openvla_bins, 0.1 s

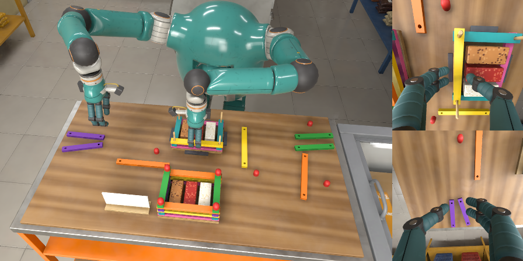R -287 -44 961, -1 67 74, -10 74 -67, 31, tips 0 -25 146, 12 23 147, -12 23 147. L 1 24 1007, -1 66 75, 12 -75 65, 31, tips 0 25 145, 12 -23 147, -12 -24 147. Base. Camera 839, 0 -67 -74

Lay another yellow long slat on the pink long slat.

128 128 128 128 128 128 63 128 128 128 128 128 128 128 128 128 130 122 123 128 127 127 63 128 128 128 128 128 128 128 128 128 128 128 128
